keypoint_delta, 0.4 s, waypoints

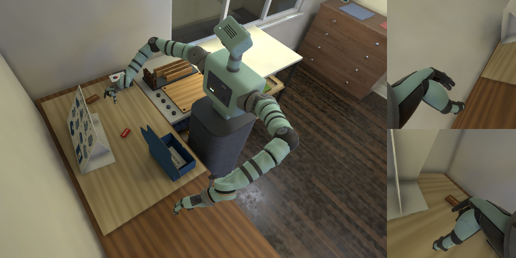R -456 1141 1086, -16 94 -30, -87 1 50, 51, tips 13 -4 104, 13 83 105, 5 36 62. L 38 902 298, -27 96 -11, 92 29 26, 40, tips 13 -13 105, 18 -66 105, 4 -65 105. Base. Camera 2050, 7 79 61, 100 -9 0

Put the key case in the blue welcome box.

R401506551474500500497499516t500501500i500500500m500500499 L499500500505502501497499499t500500500i500501500m500500500 B500500500
